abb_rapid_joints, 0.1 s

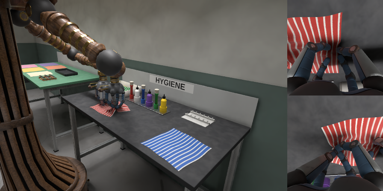R joints 78 65 -121 125 52 -81 17, 449 -302 43, 0 1 -100, 77 64 0, 0, tips 0 8 175, 14 -1 169, 0 21 173, -13 3 175. L joints 14 54 -101 100 52 -87 42, 474 -120 19, 0 1 -100, -66 75 0, 40, tips 0 20 179, 34 1 179, 0 -40 178, -24 1 180. Torso joints 463. Base. Camera -206 -1243 529, 66 67 -33, 72 -70 2
T_ROB_R: MoveAbsJ [77.9,65.5,-121.3,124.9,52.0,-81.1,17.1], vmax, fine, tool0;
T_ROB_R: g_MoveTo 0.0;
T_ROB_R: Set_thumb [0.0,8.0,175.0];
T_ROB_R: Set_index [13.5,-0.7,169.2];
T_ROB_R: Set_middle [-0.1,20.7,173.4];
T_ROB_R: Set_ring [-12.8,3.0,174.9];
T_ROB_L: MoveAbsJ [14.4,53.8,-101.0,99.6,52.0,-87.2,41.5], vmax, fine, tool0;
T_ROB_L: g_MoveTo 40.3;
T_ROB_L: Set_thumb [0.0,20.2,179.0];
T_ROB_L: Set_index [34.3,0.8,178.9];
T_ROB_L: Set_middle [-0.3,-39.7,178.5];
T_ROB_L: Set_ring [-24.1,1.4,179.7];
Set_torso [462.9];
Set_base [0.0,0.0,0.0];

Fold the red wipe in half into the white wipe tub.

T_ROB_R: MoveAbsJ [77.8,65.4,-121.3,124.9,51.9,-81.2,17.3], vmax, fine, tool0;
T_ROB_R: Set_thumb [0.0,30.9,157.1];
T_ROB_R: Set_index [-4.5,0.2,156.5];
T_ROB_R: Set_middle [-0.1,-8.3,153.4];
T_ROB_R: Set_ring [22.1,0.0,147.9];
T_ROB_L: MoveAbsJ [14.3,53.6,-101.1,99.3,52.1,-86.8,41.3], vmax, fine, tool0;
T_ROB_L: g_MoveTo 36.4;
T_ROB_L: Set_thumb [0.0,15.2,179.0];
T_ROB_L: Set_index [34.4,0.0,179.0];
T_ROB_L: Set_middle [0.0,-40.8,178.7];
T_ROB_L: Set_ring [-17.1,0.4,178.7];
